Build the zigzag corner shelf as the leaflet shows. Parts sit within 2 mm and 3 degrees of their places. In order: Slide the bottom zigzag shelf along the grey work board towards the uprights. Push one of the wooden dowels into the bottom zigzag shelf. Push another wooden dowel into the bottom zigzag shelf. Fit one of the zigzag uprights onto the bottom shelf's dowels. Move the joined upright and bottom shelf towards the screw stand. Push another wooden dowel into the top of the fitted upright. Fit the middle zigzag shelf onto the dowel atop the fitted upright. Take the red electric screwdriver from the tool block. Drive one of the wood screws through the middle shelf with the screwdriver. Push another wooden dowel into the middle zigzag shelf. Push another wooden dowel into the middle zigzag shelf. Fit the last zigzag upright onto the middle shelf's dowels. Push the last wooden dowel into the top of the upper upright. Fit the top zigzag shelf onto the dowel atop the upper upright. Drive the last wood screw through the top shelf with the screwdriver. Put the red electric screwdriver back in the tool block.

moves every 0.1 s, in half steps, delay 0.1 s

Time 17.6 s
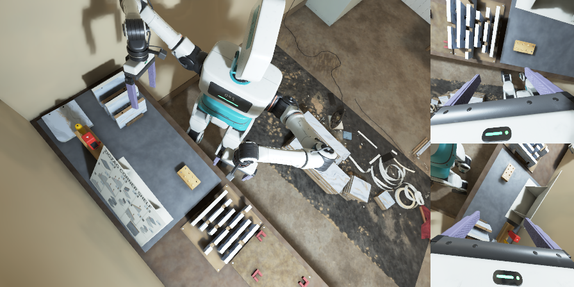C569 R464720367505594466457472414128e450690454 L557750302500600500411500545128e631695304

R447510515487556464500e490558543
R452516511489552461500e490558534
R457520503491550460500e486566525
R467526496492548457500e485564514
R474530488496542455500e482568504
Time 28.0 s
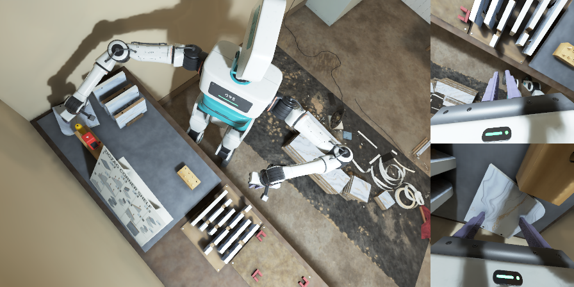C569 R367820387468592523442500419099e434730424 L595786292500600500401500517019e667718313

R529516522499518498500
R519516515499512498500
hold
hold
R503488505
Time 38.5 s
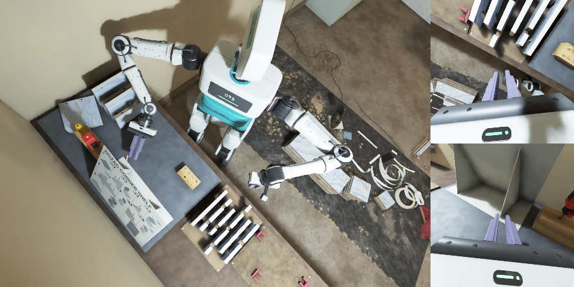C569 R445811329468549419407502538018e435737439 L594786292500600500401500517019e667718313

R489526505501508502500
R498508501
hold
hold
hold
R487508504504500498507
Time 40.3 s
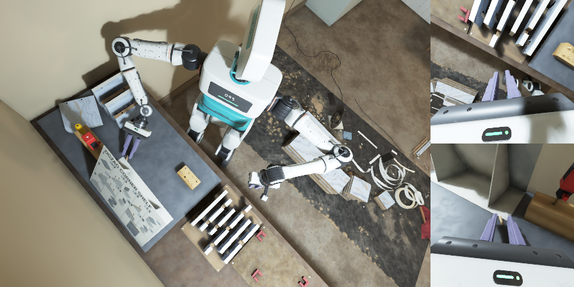C569 R437821332465554423409500541029e435739438 L594786292500600500401500517019e667718313

hold
R500504500502500499500
hold
R501504502502500499497
hold
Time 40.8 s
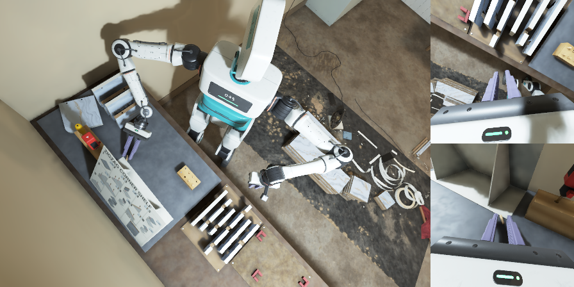C569 R437823332465554423409500541026e435740437 L594786292500600500401500517019e667718313

R499504503500500500497
hold
R501504502502500499497
hold
R500504500502500499497
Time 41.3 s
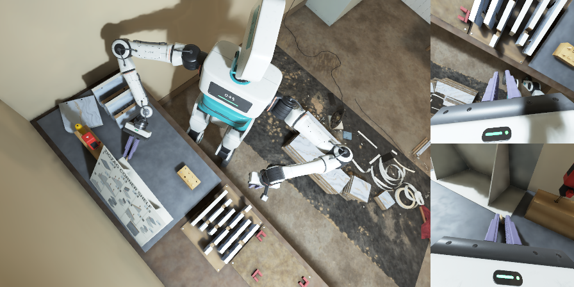C569 R437823332465554423409500541017e435740437 L594786292500600500401500517019e667718313

hold
R501504502502500499497
hold
R501504502500500500497
hold
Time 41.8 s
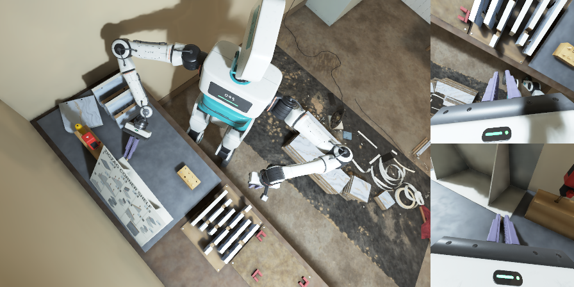C569 R437823332465554423409500541011e435740437 L594786292500600500401500517019e667718313

hold
hold
hold
hold
R501474497502498499500
R509446491500492500500
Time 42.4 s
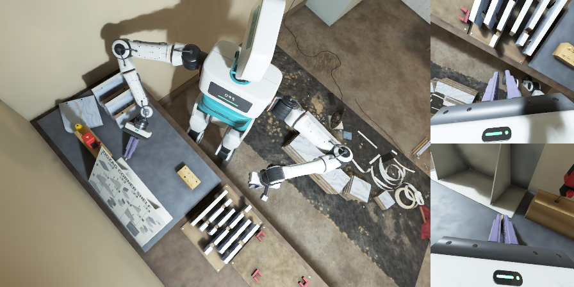C569 R437823332465553423409500541007e435740437 L594786292500600500401500517019e667718313

R528434471495472498500
R546442453490452498500
R553450449490444498500
R554458455494442501500
R548466472500442504500
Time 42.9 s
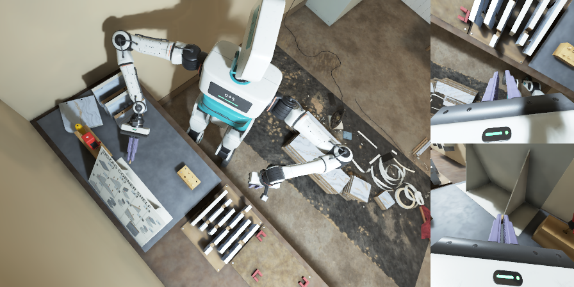C569 R446808323491550414401502511007e435735443 L594786292500600500401500517019e667718313

R544472485506444508500
R534474497510448511500e496438464
R522480509516452514500e498448465
R509490522525454519500e501454470
R495496534531456522500e502462468
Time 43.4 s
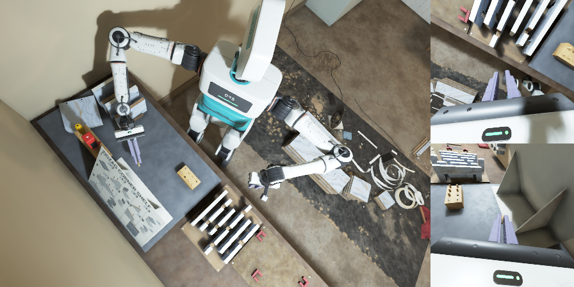C569 R456801320530556423408495461007e434724436 L594786292500600500401500517019e667718313

R477496543536460527500e504464476
R461496551538466532500e504472480
R447494560542474535500e504478480
R434490564545482536500e503484483
R423484570546490538500e502488481
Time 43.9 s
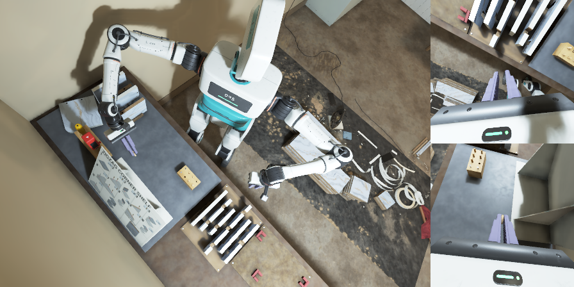C569 R448799333531586459428493430007e435715430 L594786292500600500401500517019e667718313

R417476575547496537500e502490481
R412468579546502538500e500498487
R408464584545508536500e498508487
R404466590540514531500e498510496
R406470594535518525500
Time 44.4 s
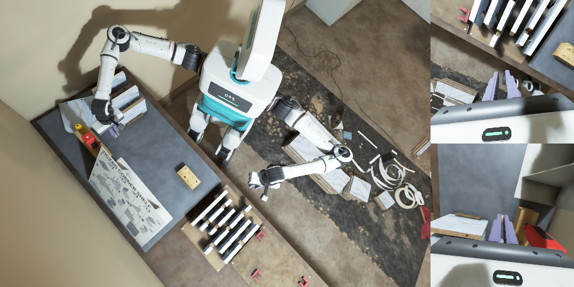C569 R424792354499600500431499428007e435714427 L594786292500600500401500517019e667718313

R409474595530520521500
R409478596527520518500
R411480595524522517500
R411480595523522515500e501498511
R410486594523520515500e499502503
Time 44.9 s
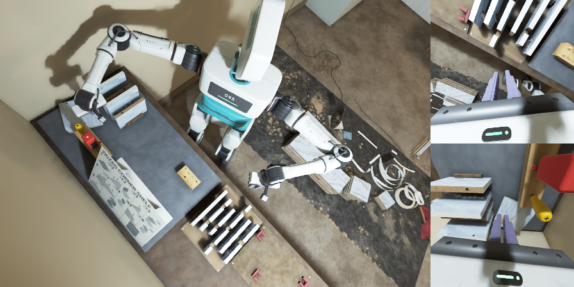C569 R398784379482594529418502443007e435715431 L594786292500600500401500517019e667718313

R410494594523520515500e497514499
R420524587518516513500
R433564571512510510500e494538501
R448592553507504505500
R463602538
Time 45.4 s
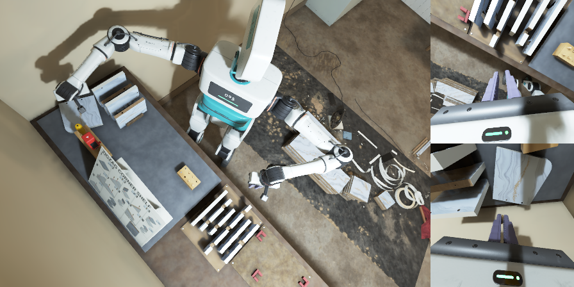C569 R376788403478585548409500458007e434720431 L594786292500600500401500517019e667718313

R478590522e496542496
R489570510e498534496
R497542504e498518496
R500516500e500504500
hold
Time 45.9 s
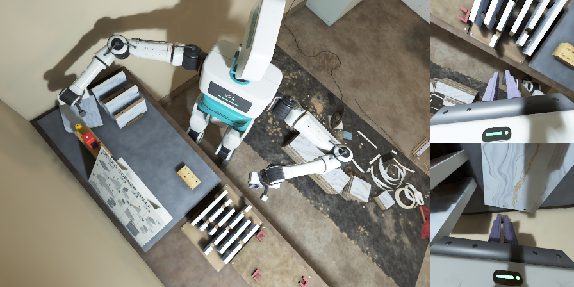C569 R370809409478584550409500459007e434729429 L594786292500600500401500517019e667718313

hold
hold
R501504497
R501520497
R500536500
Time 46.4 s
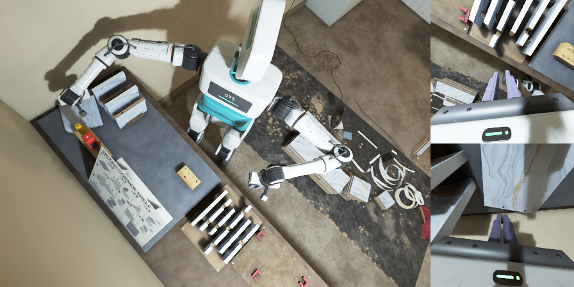C569 R370810409478584549409500459007e434729429 L594786292500600500401500517019e667718313

R500538500
R501532497
hold
R500504500
hold
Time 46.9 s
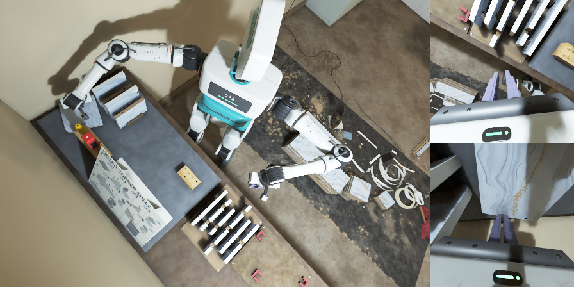C569 R371817409478584549409500459007e434732426 L594786292500600500401500517019e667718313

hold
R500500500500500500497
hold
hold
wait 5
R500506500
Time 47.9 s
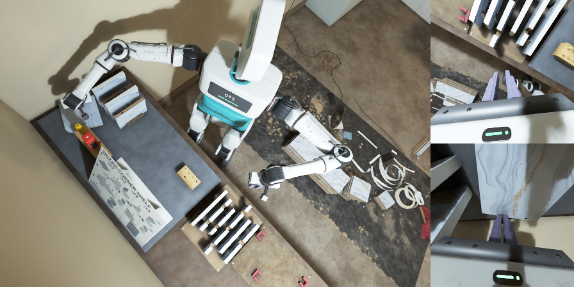C569 R371817409478584549409500459006e434732426 L594786292500600500401500517019e667718313

R498512501500498500500
R498514501
R500512500
hold
R499504498
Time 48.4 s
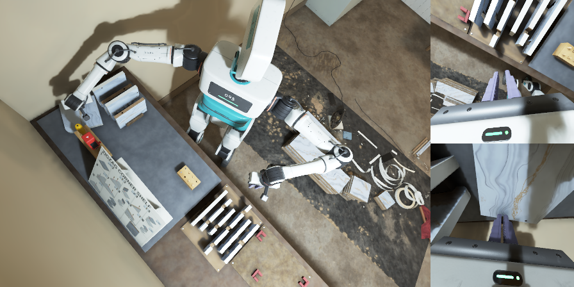C569 R370820409477584549409500458006e434733425 L594786292500600500401500517019e667718313

hold
hold
R500502500
hold
hold
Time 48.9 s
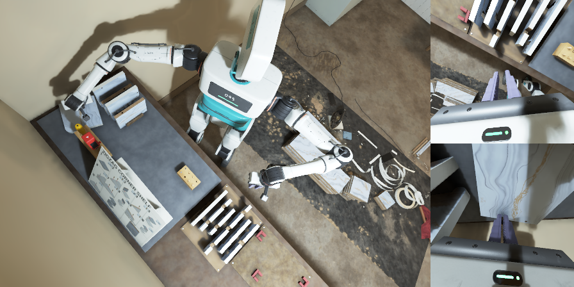C569 R370820409477584549409500458006e434733425 L594786292500600500401500517019e667718313

hold
hold
hold
R500500500
hold
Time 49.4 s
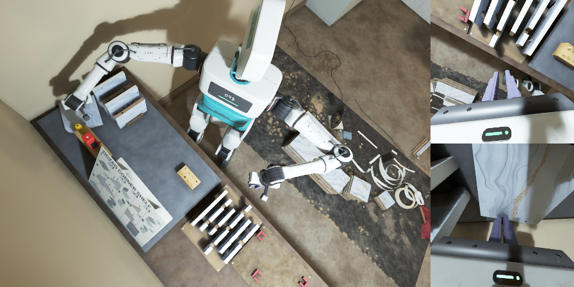C569 R370820409477584549409500458006e434733425 L594786292500600500401500517019e667718313

hold
hold
hold
hold
hold
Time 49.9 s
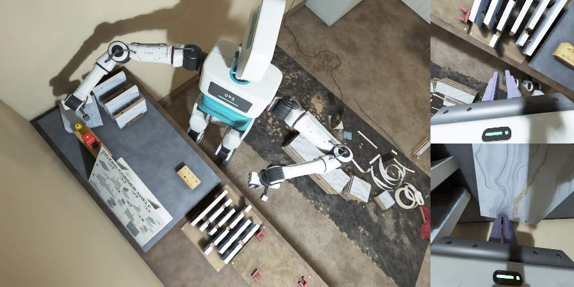C569 R370820409477584549409500458006e434733425 L594786292500600500401500517019e667718313

hold
R500500500500500500512
hold
hold
hold
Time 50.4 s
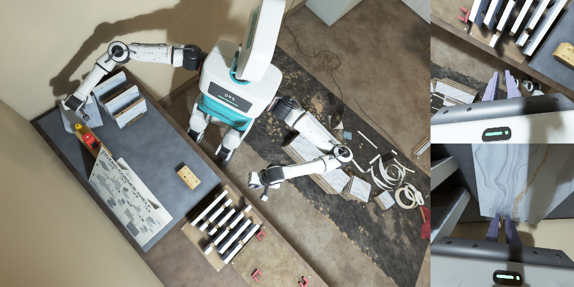C569 R370820409477584549409500458018e434733425 L594786292500600500401500517019e667718313

R500500500497500499500
R498496501489500496500
R497492504480500492500
R498486505471500486500
R498482505464500482500
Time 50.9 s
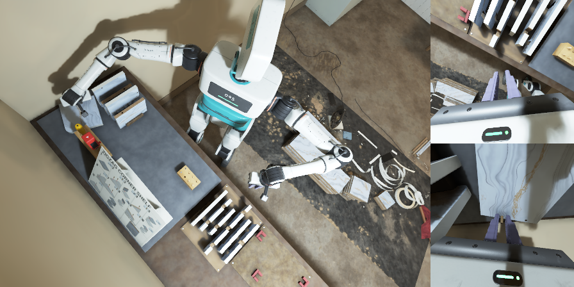C569 R370819410481590540409500458018e434732430 L594786292500600500401500517019e667718313

R498482505465500484500
R499484503468500485500
R498486501473500487500
R498488501479500490482
R498494501489500496500
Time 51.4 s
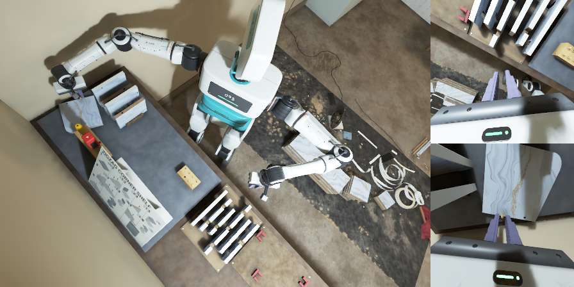C569 R370814410495599512409500458018e435731442 L594786292500600500401500517019e667718313

R500498500
hold
hold
hold
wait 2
R500512500
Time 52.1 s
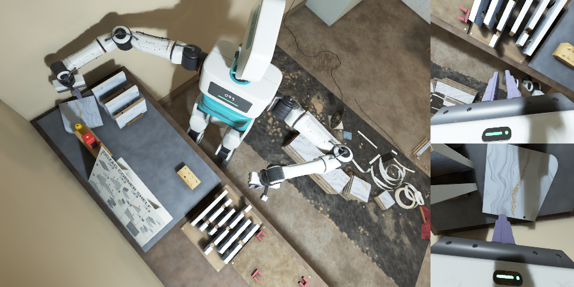C569 R370814411495599509409500458000e435731443 L594786292500600500401500517019e667718313

R500524500
R501528502
R501530502
R499538503
R500542504501500497500
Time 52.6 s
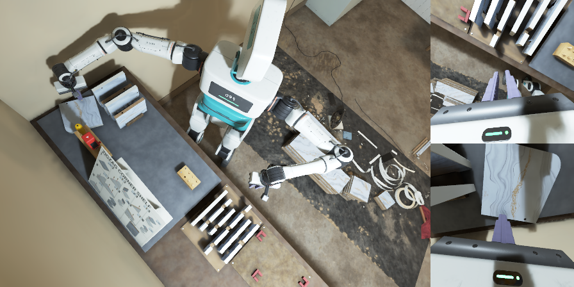C569 R370817410495599509409499458000e435732442 L595786292500600500401500517019e667718313

R500542504
hold
hold
R499512507
R500480504
R507442496
